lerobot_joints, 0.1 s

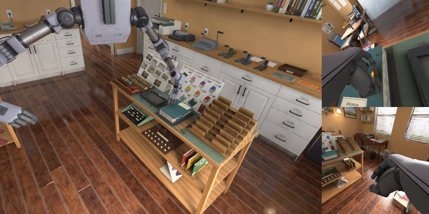R joints 5 65 81 117 -77 -41, 419 -479 307, -19 49 -85, 81 57 15, 14, tips 15 32 125, 22 62 125, 5 61 126, -11 40 66, -27 37 60. L joints -29 43 101 75 -47 -66, 267 402 52, 1 1 -100, -59 81 1, 7, tips 16 -30 107, 22 -60 109, 5 -44 63, -12 -43 55, -28 -40 51. Torso joints 628. Base. Camera 1247 -357 867, -68 46 -56, 51 86 8
{"right_j1.pos": 4.9, "right_j2.pos": 64.9, "right_j3.pos": 80.9, "right_j4.pos": 117.0, "right_j5.pos": -77.4, "right_j6.pos": -40.6, "right_grip.pos": 15, "right_thumb_x.pos": 14.9, "right_thumb_y.pos": 32.3, "right_thumb_z.pos": 124.6, "right_index_x.pos": 21.8, "right_index_y.pos": 61.8, "right_index_z.pos": 125.4, "right_middle_x.pos": 5.0, "right_middle_y.pos": 61.0, "right_middle_z.pos": 125.6, "right_ring_x.pos": -11.3, "right_ring_y.pos": 40.3, "right_ring_z.pos": 65.5, "right_little_x.pos": -27.0, "right_little_y.pos": 37.4, "right_little_z.pos": 59.9, "left_j1.pos": -29.4, "left_j2.pos": 43.2, "left_j3.pos": 100.6, "left_j4.pos": 75.3, "left_j5.pos": -46.6, "left_j6.pos": -66.2, "left_grip.pos": 8, "left_thumb_x.pos": 15.6, "left_thumb_y.pos": -30.1, "left_thumb_z.pos": 107.5, "left_index_x.pos": 22.1, "left_index_y.pos": -60.4, "left_index_z.pos": 108.7, "left_middle_x.pos": 5.0, "left_middle_y.pos": -44.4, "left_middle_z.pos": 63.2, "left_ring_x.pos": -11.8, "left_ring_y.pos": -42.6, "left_ring_z.pos": 55.5, "left_little_x.pos": -27.7, "left_little_y.pos": -40.2, "left_little_z.pos": 51.1, "t1.pos": 627.8, "forward.pos": 0.0, "left.pos": 0.0, "turn_left.pos": 0.0}

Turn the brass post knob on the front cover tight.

{"right_j1.pos": 4.9, "right_j2.pos": 64.9, "right_j3.pos": 80.8, "right_j4.pos": 117.1, "right_j5.pos": -77.4, "right_j6.pos": -40.6, "right_grip.pos": 15, "right_thumb_x.pos": 14.9, "right_thumb_y.pos": 32.1, "right_thumb_z.pos": 124.7, "right_index_x.pos": 21.7, "right_index_y.pos": 62.2, "right_index_z.pos": 125.7, "right_middle_x.pos": 5.0, "right_middle_y.pos": 61.0, "right_middle_z.pos": 125.6, "right_ring_x.pos": -11.5, "right_ring_y.pos": 40.3, "right_ring_z.pos": 65.6, "right_little_x.pos": -27.0, "right_little_y.pos": 37.4, "right_little_z.pos": 60.0, "left_j1.pos": -19.0, "left_j2.pos": 41.0, "left_j3.pos": 93.4, "left_j4.pos": 79.1, "left_j5.pos": -69.7, "left_j6.pos": -91.4, "left_grip.pos": 0, "left_thumb_x.pos": 16.6, "left_thumb_y.pos": -40.1, "left_thumb_z.pos": 104.5, "left_index_x.pos": 21.1, "left_index_y.pos": -51.4, "left_index_z.pos": 104.7, "left_middle_x.pos": 5.0, "left_middle_y.pos": -44.4, "left_middle_z.pos": 63.2, "left_ring_x.pos": -11.5, "left_ring_y.pos": -41.8, "left_ring_z.pos": 56.1, "left_little_x.pos": -27.5, "left_little_y.pos": -40.3, "left_little_z.pos": 51.1, "t1.pos": 627.7, "forward.pos": 0.2, "left.pos": 0.1, "turn_left.pos": 0.0}
